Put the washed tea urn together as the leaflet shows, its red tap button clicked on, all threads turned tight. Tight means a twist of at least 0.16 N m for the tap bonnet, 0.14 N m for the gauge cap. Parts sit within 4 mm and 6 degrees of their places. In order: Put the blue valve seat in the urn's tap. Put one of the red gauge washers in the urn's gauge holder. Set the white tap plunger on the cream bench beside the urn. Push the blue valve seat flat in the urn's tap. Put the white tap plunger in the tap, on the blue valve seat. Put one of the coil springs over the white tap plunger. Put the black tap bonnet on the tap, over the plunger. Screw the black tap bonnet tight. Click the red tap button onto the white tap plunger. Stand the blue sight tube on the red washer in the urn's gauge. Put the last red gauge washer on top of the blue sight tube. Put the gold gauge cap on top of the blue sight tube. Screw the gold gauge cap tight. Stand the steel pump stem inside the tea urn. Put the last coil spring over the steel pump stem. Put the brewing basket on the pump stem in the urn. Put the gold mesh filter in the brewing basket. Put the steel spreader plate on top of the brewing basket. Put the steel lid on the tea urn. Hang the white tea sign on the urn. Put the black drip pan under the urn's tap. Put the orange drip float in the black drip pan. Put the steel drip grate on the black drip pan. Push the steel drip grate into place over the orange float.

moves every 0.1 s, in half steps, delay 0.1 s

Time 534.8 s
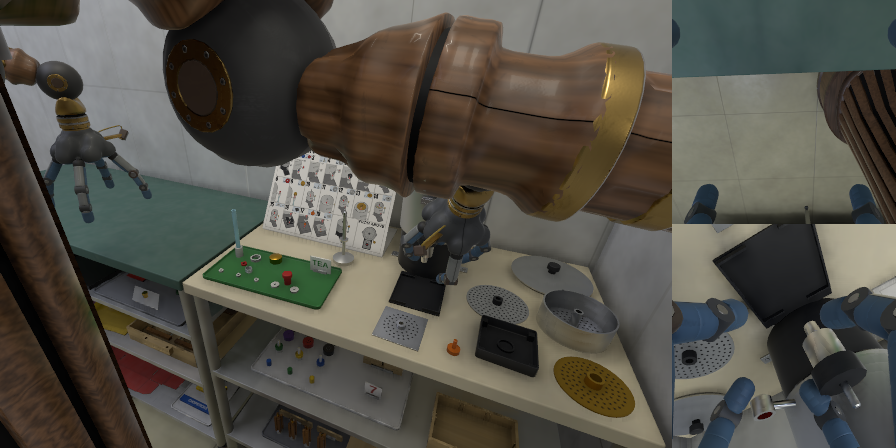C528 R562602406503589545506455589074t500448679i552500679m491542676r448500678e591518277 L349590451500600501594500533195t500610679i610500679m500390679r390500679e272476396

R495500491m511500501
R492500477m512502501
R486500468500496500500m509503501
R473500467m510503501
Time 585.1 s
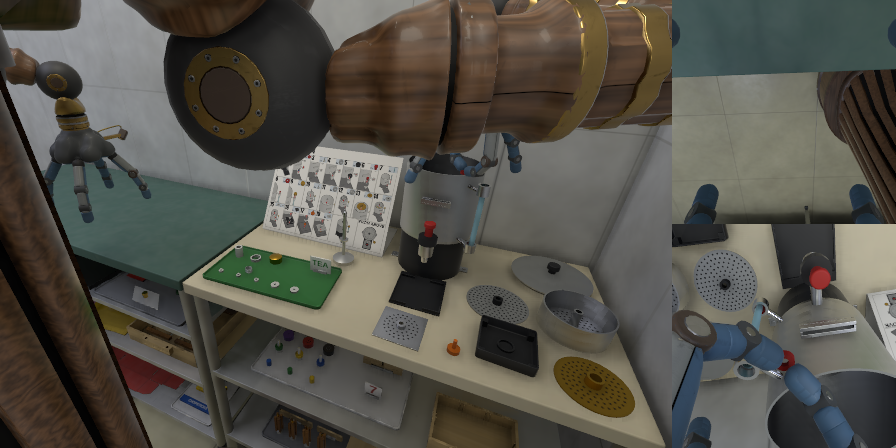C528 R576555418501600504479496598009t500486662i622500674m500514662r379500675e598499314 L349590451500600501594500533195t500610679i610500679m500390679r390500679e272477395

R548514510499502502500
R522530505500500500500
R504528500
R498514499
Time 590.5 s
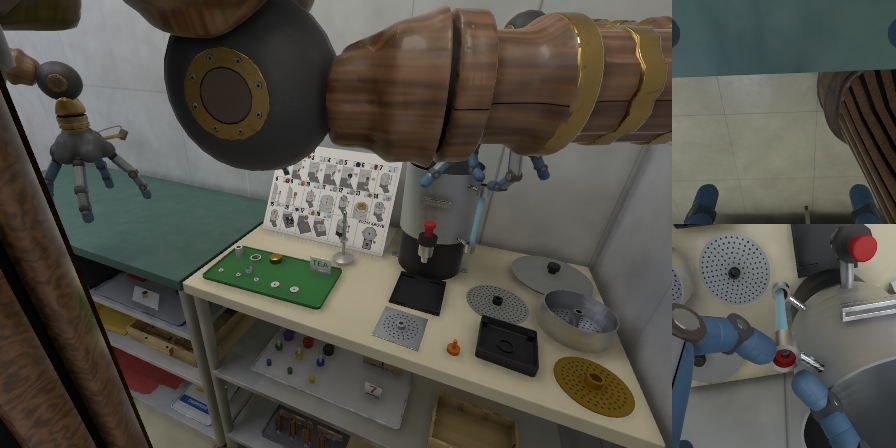C528 R585565420499600504479496598022t500479662i643500660m500521661r357500660e599504314 L349590451500600501594500533195t500610679i610500679m500390679r390500679e272476395

R498496499t500508494i492500506m500491494r508500506
R499476502t500497502i507500494m500509507r493500495
R495456502i509500493
R487462499m500511508r491500493
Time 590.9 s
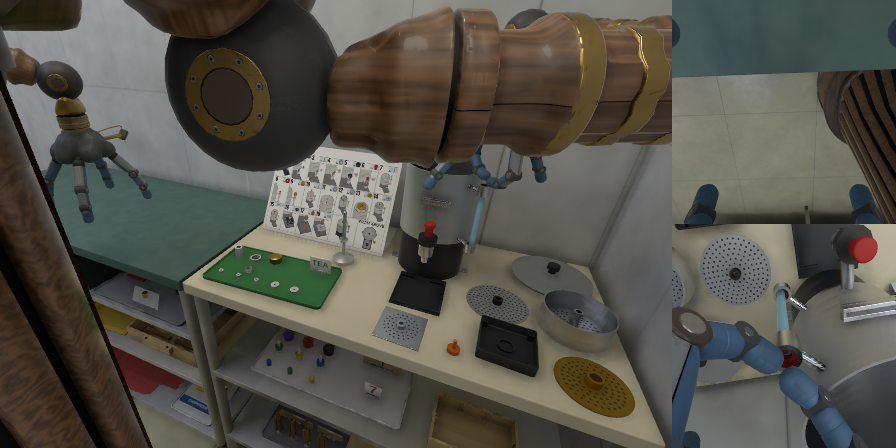C528 R585562420499600504479496598012t500483660i639500663m500514658r360500663e599502315 L349590451500600501594500533195t500610679i610500679m500390679r390500679e272476395

R490482498501500498500t500498501
hold
hold
R507504499499500502500
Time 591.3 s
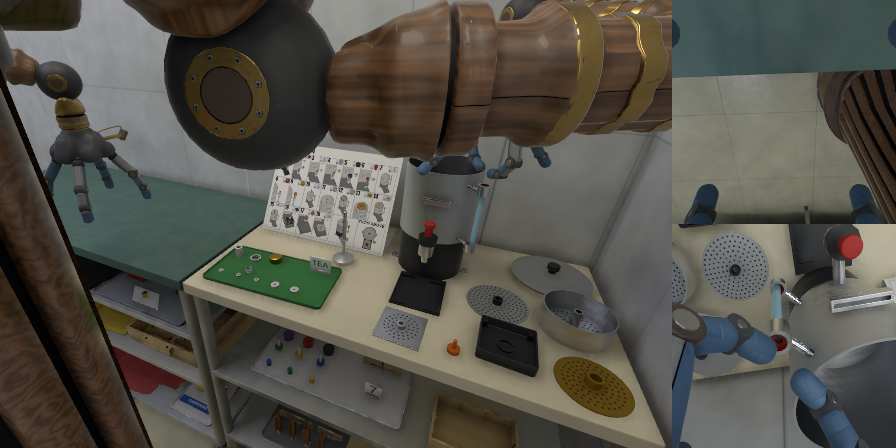C528 R583558421500600504479496598024t500478663i646500658m500521663r354500658e599501315 L349590451500600501594500533195t500610679i610500679m500390679r390500679e272476395

R509504499
R492490499501500498500
R469478502502498494500
R439488506502496490500
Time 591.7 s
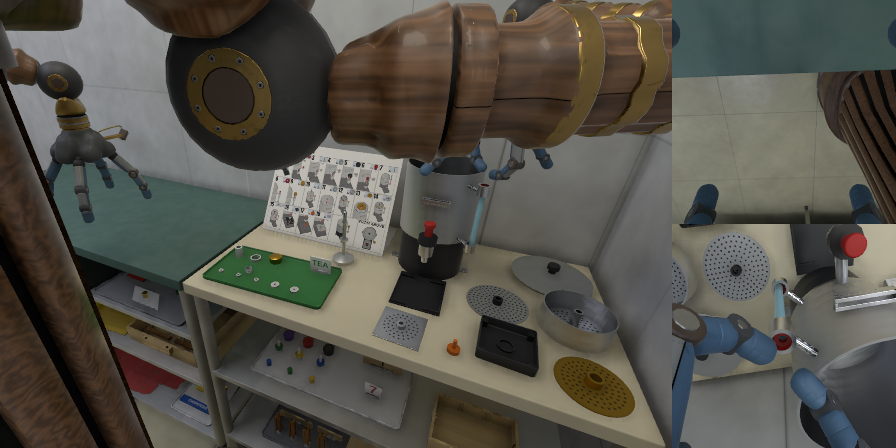C528 R583557421500600504479496598024t500478663i646500658m500521663r354500658e599500316 L349590451500600501594500533195t500610679i610500679m500390679r390500679e272476395

R415506511504494486500e498482534
R401518516504492485500
R398520515505494483500
R398520515504494485500
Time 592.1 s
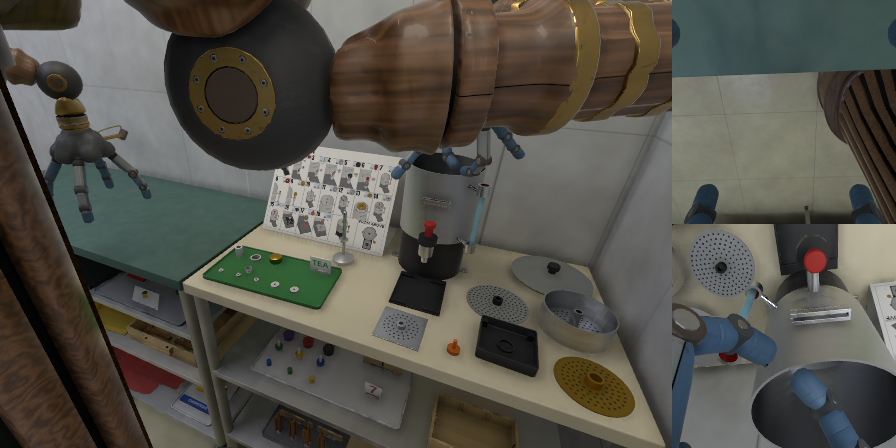C528 R564559424512599507474496597024t500478663i646500658m500521663r354500658e598497326 L349590451500600501594500533195t500610679i610500679m500390679r390500679e272476395

R398520515504492485500e489486582
R398520515504492485500e481482594
R398520515504494486500e475488603
R400524516503494488500e468496610
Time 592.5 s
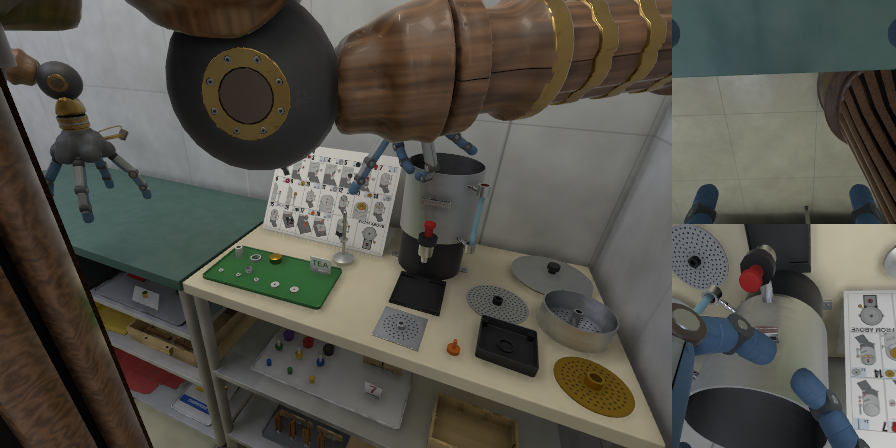C528 R542564428524596511469497595024t500478663i646500658m500521663r354500658e594494346 L349590451500600501594500533195t500610679i610500679m500390679r390500679e272476395

R404528515500494489500e463502612
R406532516499492493500e458510608
R407536519499492497500e454520602
R410542518498494499500e449528598
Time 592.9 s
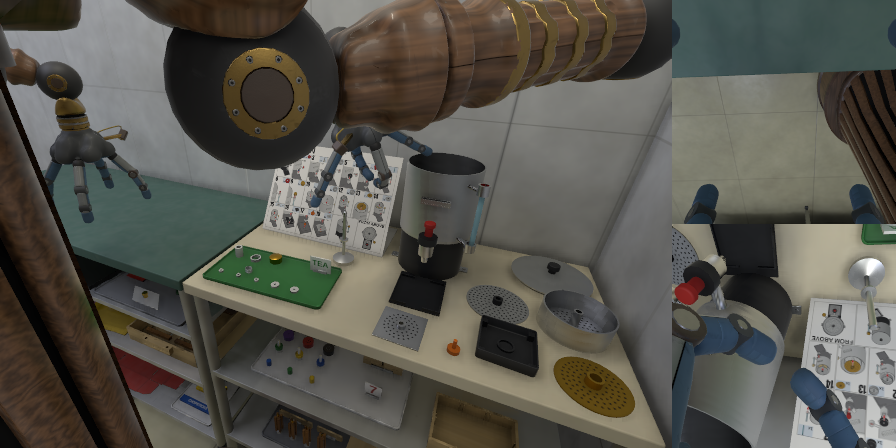C528 R520571433531594513464499593024t500478663i646500658m500521663r354500658e585495371 L349590451500600501594500533195t500610679i610500679m500390679r390500679e272476395

R413548519497494501500e449530589
R417554521498494506500
R421556521496494509500
R426560520495496511500
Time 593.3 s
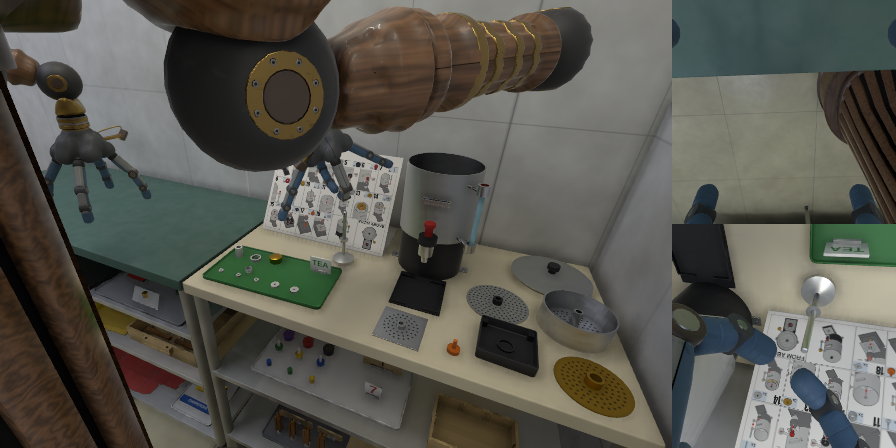C528 R501582438529595512461501592024t500478663i646500658m500521663r354500658e574504389 L349590451500600501594500533195t500610679i610500679m500390679r390500679e272476395

R429564519496496514500e459552545
R427564517496496514500
R427566517498498514500
R430570516497500516500
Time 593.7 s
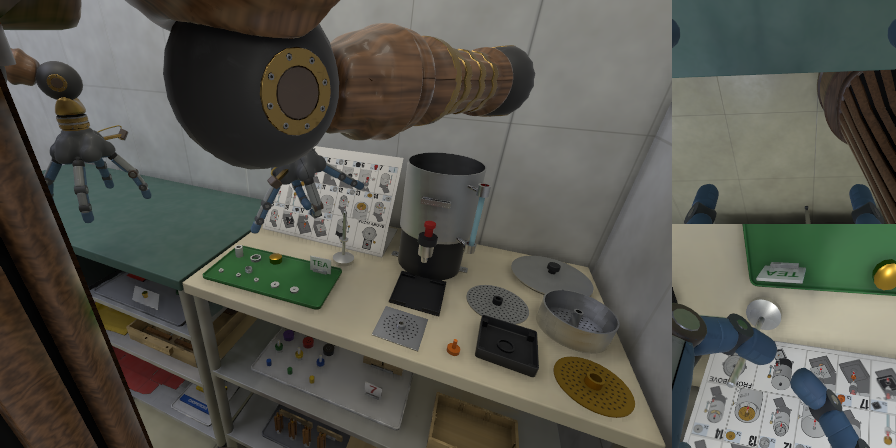C528 R484597443521597508458501591024t500478663i646500658m500521663r354500658e564517398 L349590451500600501594500533195t500610679i610500679m500390679r390500679e272476395

R434570511497502518500
R435568509498504519500e470562513
R439566506499506517500e472560510
R451554503500506515500e480554502
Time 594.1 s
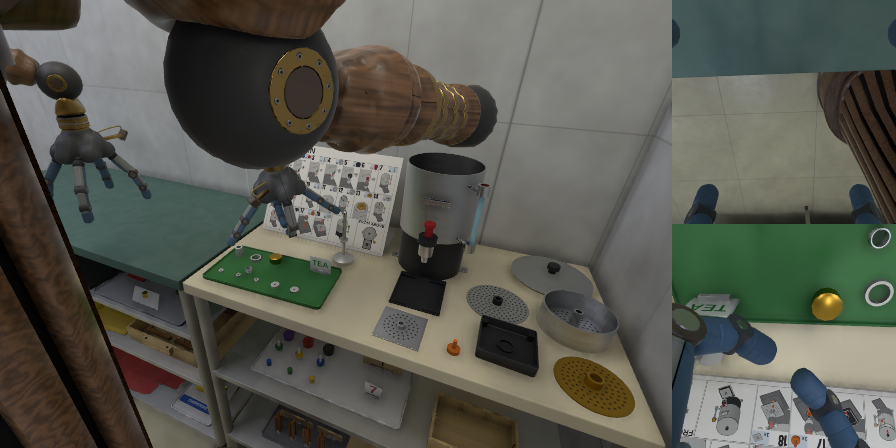C528 R468613446509599505461499592024t500478663i646500658m500521663r354500658e557531402 L349590451500600501594500533195t500610679i610500679m500390679r390500679e272476395

R467538501502504512500e487536499
R486518498501502507500
R497504497
hold
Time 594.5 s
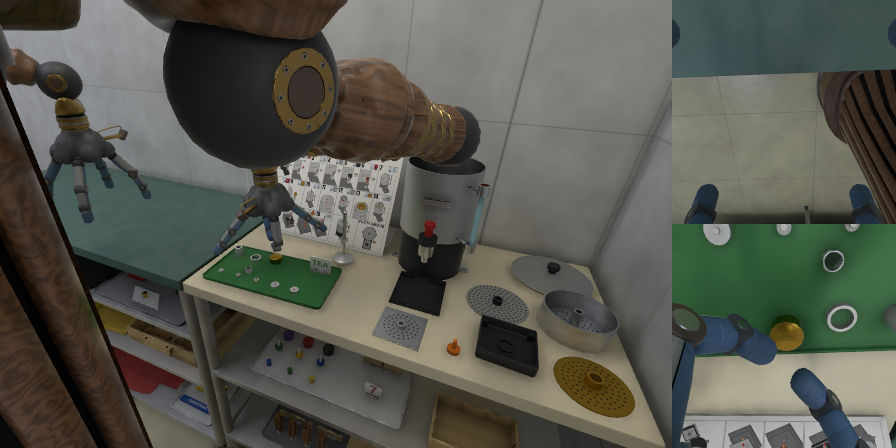C528 R461620446502600504463497593024t500478663i646500658m500521663r354500658e555536402 L349590451500600501594500533195t500610679i610500679m500390679r390500679e272476395

hold
hold
hold
R503498499
hold
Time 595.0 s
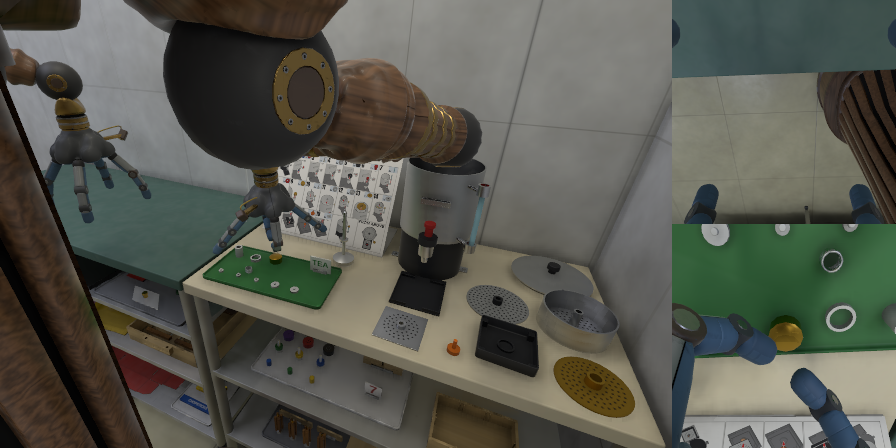C528 R462620446502600505463496593024t500478663i646500658m500521663r354500658e555536402 L349590451500600501594500533195t500610679i610500679m500390679r390500679e272476395

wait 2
Rt500496503i498500501m500504503r501500501
Rt500477514i490500508m500523514r510500508
Rt500449520i478500515m500550519r523500515
Rt500430514i470500518m500570514r531500518
